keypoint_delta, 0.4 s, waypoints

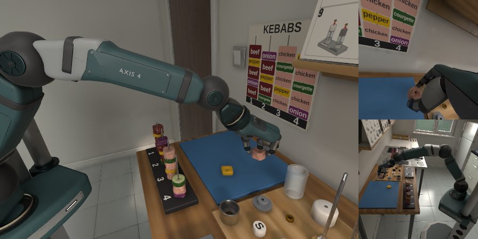R 194 313 434, 12 94 32, 94 -1 -33, 19, tips 15 22 124, 15 67 125, 7 44 66. Base. Camera 406, -4 41 91, 100 9 0

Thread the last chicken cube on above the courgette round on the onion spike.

R408454479514500494485500502t501507499i502494499m500501499 B500500500
